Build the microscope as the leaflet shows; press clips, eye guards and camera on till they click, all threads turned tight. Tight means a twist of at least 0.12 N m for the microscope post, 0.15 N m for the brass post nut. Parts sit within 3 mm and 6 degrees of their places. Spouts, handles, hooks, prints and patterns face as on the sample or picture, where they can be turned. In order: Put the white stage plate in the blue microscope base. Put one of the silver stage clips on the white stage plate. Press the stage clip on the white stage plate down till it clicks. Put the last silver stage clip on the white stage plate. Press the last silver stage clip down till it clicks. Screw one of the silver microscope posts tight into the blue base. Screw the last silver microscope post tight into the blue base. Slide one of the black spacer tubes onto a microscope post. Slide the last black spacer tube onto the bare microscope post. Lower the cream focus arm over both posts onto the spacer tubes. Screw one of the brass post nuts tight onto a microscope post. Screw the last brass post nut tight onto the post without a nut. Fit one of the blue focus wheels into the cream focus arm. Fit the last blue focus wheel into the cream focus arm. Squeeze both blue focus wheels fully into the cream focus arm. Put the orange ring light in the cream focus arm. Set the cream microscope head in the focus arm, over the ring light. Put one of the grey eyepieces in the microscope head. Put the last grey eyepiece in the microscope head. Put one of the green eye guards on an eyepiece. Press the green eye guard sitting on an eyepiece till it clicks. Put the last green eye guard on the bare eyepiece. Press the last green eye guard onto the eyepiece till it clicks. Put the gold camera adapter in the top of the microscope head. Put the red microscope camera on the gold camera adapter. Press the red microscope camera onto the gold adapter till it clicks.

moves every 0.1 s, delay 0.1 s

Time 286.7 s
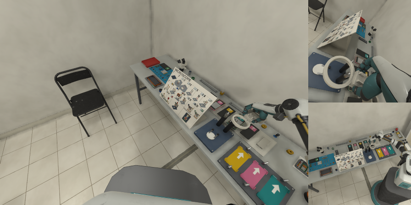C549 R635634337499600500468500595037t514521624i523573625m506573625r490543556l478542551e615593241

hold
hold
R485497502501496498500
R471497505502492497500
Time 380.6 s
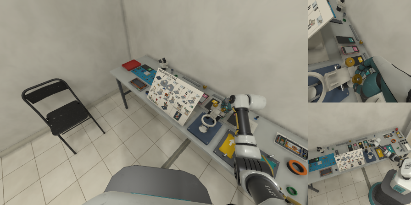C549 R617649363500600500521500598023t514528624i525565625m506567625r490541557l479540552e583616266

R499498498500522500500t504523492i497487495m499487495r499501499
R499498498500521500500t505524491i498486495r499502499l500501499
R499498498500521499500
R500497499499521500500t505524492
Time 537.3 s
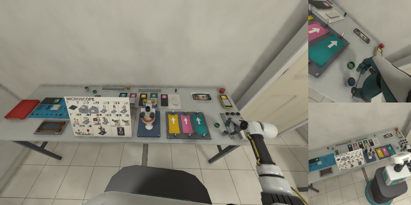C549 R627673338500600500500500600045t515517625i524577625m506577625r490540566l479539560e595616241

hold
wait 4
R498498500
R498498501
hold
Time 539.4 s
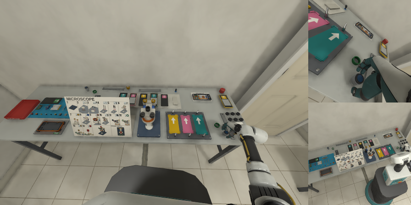C549 R627685338500600500501500600045t515517625i524577625m506577625r490540566l479539560e591619245

hold
Rt500506500i500495500
Rt500505500i500495500m500495500
Rt500505500i500495500
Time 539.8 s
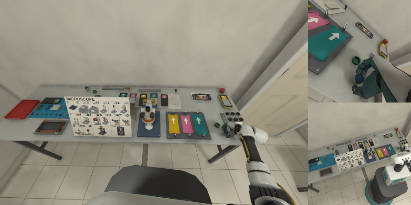C549 R627685338500600500501500600032t515524625i524571625m506572625r490540566l479539560e591619245

Rt500505500i500495500m500496500
Rt500505500i500495500m500495500
Rt500502499i500499500m500499500
Rt500506498i499498499m500498499r500500499l500500499
Rt500508498i499497499r500500497l501500497
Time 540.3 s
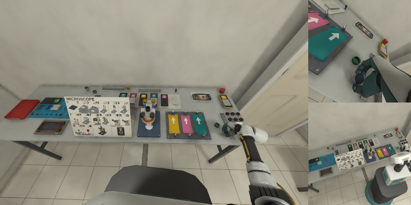C549 R627685338500600500501500600027t515525625i524567626m506568626r490540566l479539560e591619245

Rt500508498m500497499
Ri500496499r500500497
Rt501507499r500500497l500500498
Rl500500498
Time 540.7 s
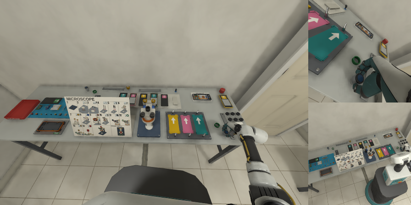C549 R627685338500600500501500600026t515527624i524567625m506569625r490540563l479539557e591619245

Rr500500497l500500498
Rr500501498l500501498
R499495500
R499490500
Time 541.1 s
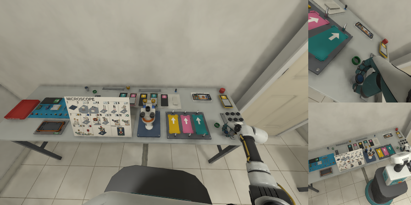C549 R627685338500600500501500600026t515527625i524567625m506569625r490540560l479540555e591619245

R499481499r499501499l500501499
R499471499
R495463503502498498500
R488459510504494495500
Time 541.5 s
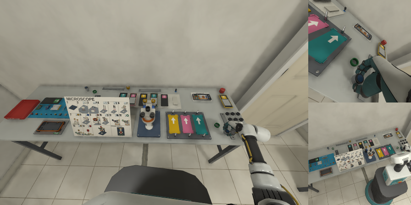C549 R627679338500600500501500600026t515527625i524567625m506569625r490541559l478541553e593618243

R480460516507491491500
R475463520508489489500
R473466522509488489500
R473466524509488489500
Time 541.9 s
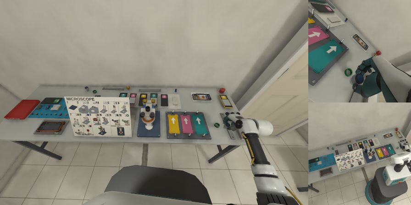C549 R621665344509599508491493599026t515527625i524567625m506569625r490541559l478541553e593618241

R475468522509488489500
R477471520509489489500
R481476516507491491500
R485481513506493494500
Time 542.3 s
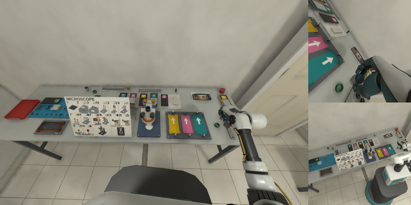C549 R612652353523595524472483595026t515527625i524567625m506569625r490541559l478541553e588621244

R490487507503496496500
R495493503502498498500
hold
R499499500
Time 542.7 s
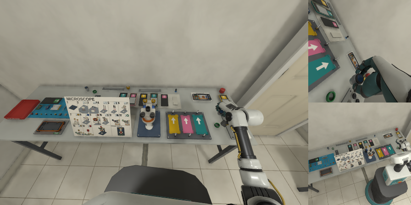C549 R609648356526592529466481592026t515527625i524567625m506569625r490541559l478541553e586622245

hold
hold
B495503506
B485507516
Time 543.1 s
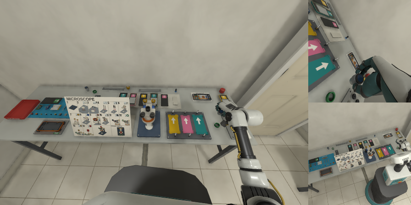C549 R608648356526592529466481592026t515527625i524567625m506569625r490541559l478541553e586622245

B474512529
B463517540
B454521549
B446524557
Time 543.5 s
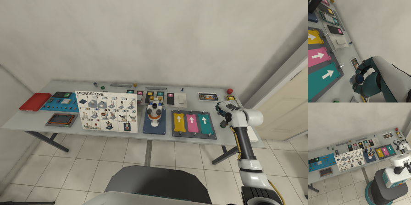C550 R608648355526592529466481592026t515527625i524567625m506569625r490541559l478541553e583622242

B442525563
B438527567
B437527568
B437527568
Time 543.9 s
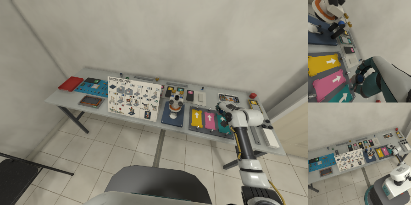C549 R609648356526592529466481592026t515527625i524567625m506569625r490541559l478541553e584622244

B441525564
B445524560
B452521552
B461518543
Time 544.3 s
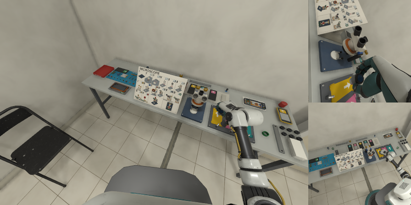C549 R609648357526592529466481592026t515527625i524567625m506569625r490541559l478541553e587622246

B471513532
B481509521
hold
hold
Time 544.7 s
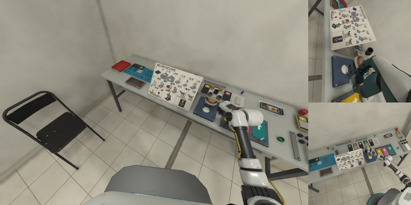C549 R609648357526592529466481592026t515527625i524567625m506569625r490541559l478541553e587622247

hold
hold
hold
hold
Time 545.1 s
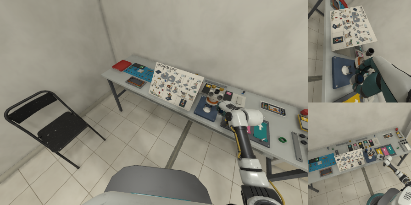C549 R608648356526592529466481592026t515527625i524567625m506569625r490541559l478541553e586622245

hold
hold
hold
hold
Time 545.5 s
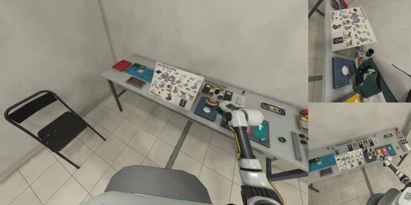C549 R608648357526592529466481592026t515527625i524567625m506569625r490541559l478541553e586622246

hold
R494491504502497497500t502509498i499495499m500495498
R488483510505494494500t502514496i499493498m500493497r500501499l501500499
R482475516508492491500t502515496r500501498
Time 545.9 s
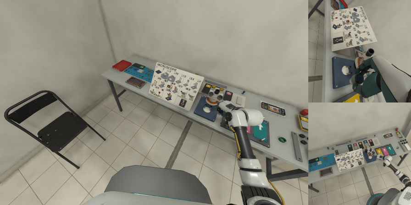C549 R607647358527591531464480591026t516527625i524567625m506568625r490541558l478541553e585622246

R479472519509490490500t501515496i499492498l500500498
R478470520509489489500r500501498
R478470521509489488500
R479470521510489488500
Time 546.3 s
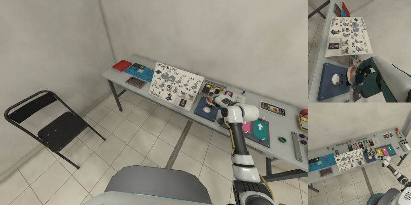C549 R601636365534583545450476583025t516527624i524567625m507568625r490543556l478541551e579624252

R480472520510489489500
R484479521509490491500
R490487521507493492500
R497499519504495495500
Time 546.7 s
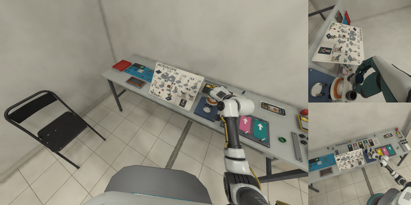C549 R595628373537573558437475573025t516527624i524567625m507568625r490543556l478541551e575624256

R502505514
R503506507
R501501502
hold
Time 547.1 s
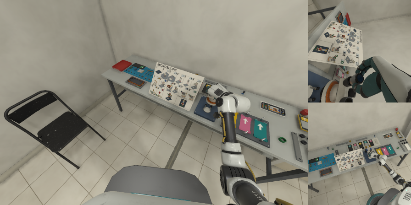C549 R595629379538569562432475569025t516527624i524567625m507568625r490543556l478541551e574623261

hold
hold
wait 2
R499499498
hold
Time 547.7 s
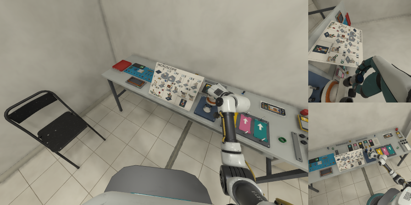C549 R595629379538569562433475569025t516527624i524567625m507568625r490543556l478541551e574623261

hold
R498497499t500515496
hold
R498498500500501500500
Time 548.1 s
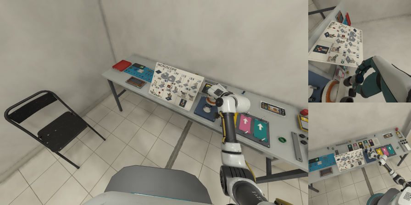C549 R595629379538569562433475569025t516527624i524567625m507568625r490543556l478541551e574623261

R497498502499502500500
R497499503499503500500
R498500503
R500501502
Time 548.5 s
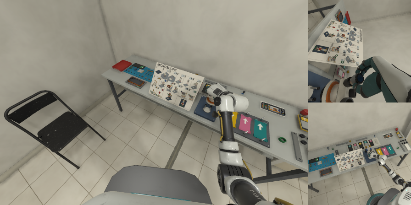C549 R594629380539570560435476572025t516527624i524567625m507568625r490543556l478541551e572623262

R501501503
R501502503
R501502503
R501502502
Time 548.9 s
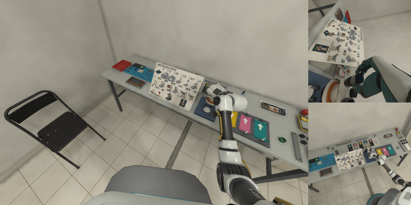C549 R595631381539570560435475572025t516527624i524567625m507568625r490543556l478541551e571622263

R501502502500500500500
R501503502
R501502503
R501502503
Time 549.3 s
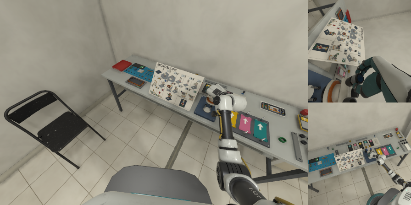C549 R596633383539570560435476572025t516527624i524567625m507568625r490543556l478541551e572622264

R501502503
R501501502
hold
hold
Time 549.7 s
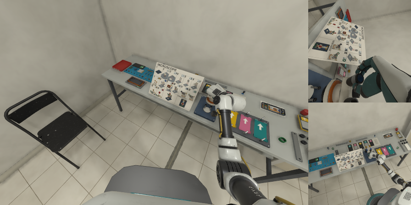C549 R597634384539570560435475572025t516527624i524567625m507568625r490543556l478541551e572621265

hold
hold
hold
Rt500511497i499494499m500495499
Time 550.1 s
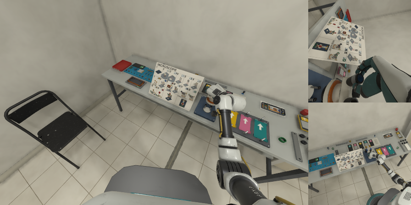C549 R597634384539570560435475572025t516527624i524567625m507568625r490543556l478541551e572621265

Rt500504500i500498500m500498500
Rt500499500i500501500m500501500
Rt500497500i500503500m500503500
Rt500495500i500505500m500505500
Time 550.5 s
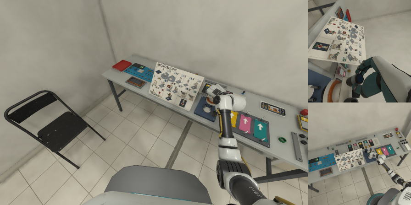C549 R597634384539570560435475572028t516526625i524568626m507569625r490543556l478541551e572621265

Rt500492500i500508500m500508500r500498504l500500503
Ri499506500m500504500r500499504l500499503
Rt500496500i499503500r500498507l501498506
hold
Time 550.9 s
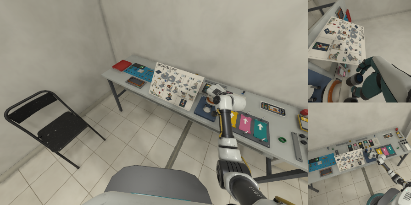C549 R597634384539570560435475572042t515518625i524576626m507576625r490541560l478540555e572621265

Rr500500504l500500503
Rr500500502l500500502
Rt500501500r500500502
hold
Rl501500501
Rr500500501
hold
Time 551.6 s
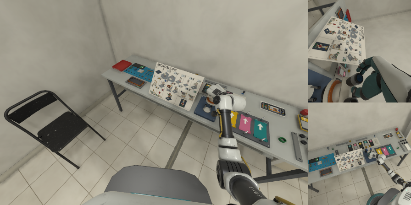C549 R597634384539570560435475572042t515518625i524575626m507575625r490541566l479539559e572621265

R496494495
R491485488
R493479481500502501500
R501478477500506503500
R514483476499511506500
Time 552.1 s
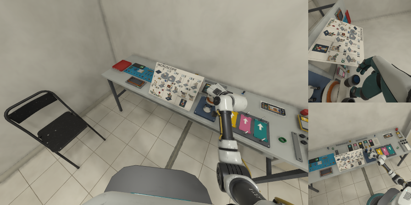C549 R595629379540570559436475573042t515519625i524575626m507575625r490541566l479539559e573623261

R526487477499515508500
R533490477499517510500
R536492477499518510500
R535492477499519510500
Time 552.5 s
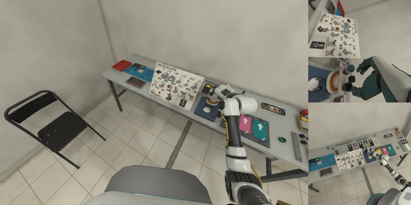C549 R605625370542576550455470584042t515519625i524575626m507575625r490541566l479539559e581622254

R535492478499519509500
R535491478499519510500
R535491478499518510500
R536492477499519510500
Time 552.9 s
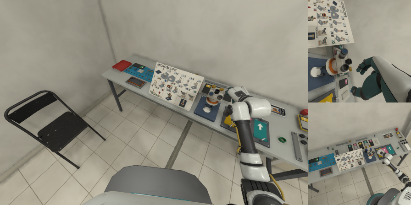C549 R619622362542582539481466592042t515519625i524575626m507575625r490541566l479539559e591618248

R536493477499519509500
R534492478499518509500
R531493480499516509500
R526493483499514507500
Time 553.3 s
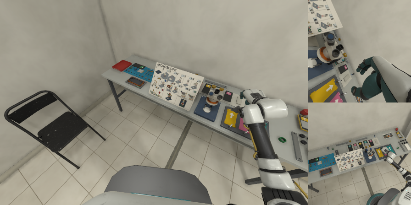C549 R633620353540588528508467594042t515519625i523575626m507575625r490541566l479539559e601611242

R520495487499511505500
R512496492499507503500
hold
R500498499
